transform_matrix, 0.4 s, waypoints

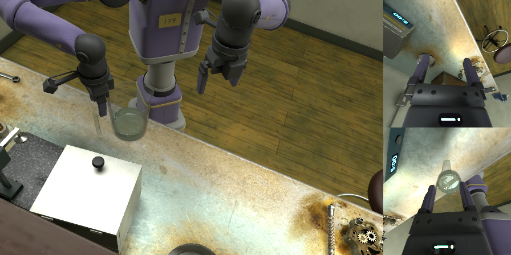R 217 -259 159, 0 0 -100, -99 -15 0, 48. L 377 -36 333, 0 0 -100, 0 100 0, 68. Camera 754 -333 802, -49 34 -80, 39 91 15
right matrix: 0.152 -0.988 -0.002 0.217 -0.988 -0.152 0.003 -0.259 -0.004 0.002 -1.000 0.159; gripper: 0.048
left matrix: -1.000 -0.002 -0.002 0.377 -0.002 1.000 0.002 -0.036 0.002 0.002 -1.000 0.333; gripper: 0.068

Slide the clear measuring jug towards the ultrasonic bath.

right matrix: 0.151 -0.988 -0.001 0.217 -0.988 -0.151 0.004 -0.258 -0.004 0.001 -1.000 0.102
left matrix: -1.000 -0.002 -0.001 0.377 -0.002 1.000 0.001 -0.036 0.001 0.001 -1.000 0.333
